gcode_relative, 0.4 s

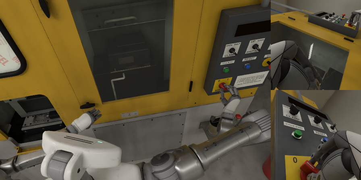R 545 -710 1081, 99 -7 8, -11 -58 81, 13, tips 16 36 134, 27 66 137, 6 63 135, -12 60 131. L 500 14 1091, 72 -46 -52, -4 72 -69, 0, tips 22 -48 87, 18 -52 135, 6 -47 80, -11 -43 72. Camera -129 -162 1848, 71 -4 -70, -15 -98 -9

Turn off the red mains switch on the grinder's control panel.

T1 G91 G1 X-23.1 Y-0.1 Z0.0 A0.0 B0.0 C0.0 S21.7
T1 M100 (thumb) -1.4 -6.1 0.2
T1 M100 (index) -0.4 6.5 0.0
T1 M100 (middle) 0.1 7.8 0.7
T1 M100 (ring) -0.1 7.1 0.4
T2 G91 G1 X0.2 Y-0.5 Z-0.1
